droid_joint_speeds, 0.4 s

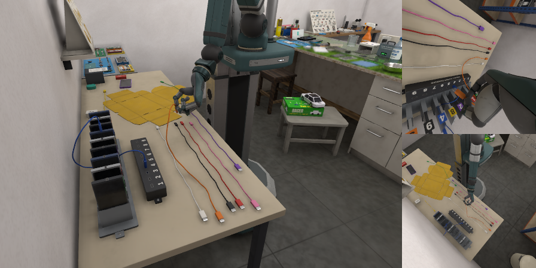R joints 56 32 134 -37 -103, 314 -447 191, -9 -92 -39, 84 13 -52, 0, tips 17 38 107, 19 52 109, 6 45 64. Torso joints 685. Base. Camera 1078 -650 556, -80 32 -51, 37 93 0

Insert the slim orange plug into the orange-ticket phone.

[-0.18, 0.24, 0.00, -1.06, 0.52, 1.00, 0.000, 0.005, -0.004, 0.000, -0.002, -0.002, 0.000, 0.000, 0.000, 0.000, 0.000, 0.000, 0.000]
